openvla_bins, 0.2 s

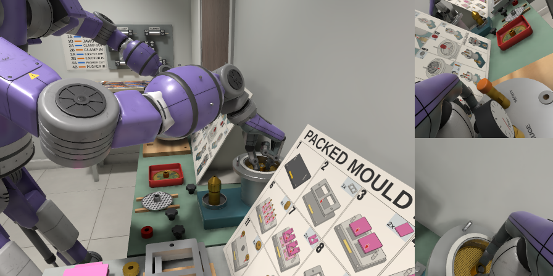R 131 65 658, 0 94 34, 99 -6 16, 4, tips 15 33 124, 16 59 125, 7 45 62, -10 44 56. L -110 -36 1096, 12 92 38, -51 -28 82, 5, tips 16 -33 107, 19 -62 109, 6 -44 63, -13 -55 121. Base. Camera 423, 0 -93 -37

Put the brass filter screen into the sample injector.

128 141 133 128 128 128 0 128 128 128 128 129 129 128 128 128 128 128 128 128 128 128 128 128 128 0 128 128 128 128 128 128 128 128 128 128 128 128 128 128 128
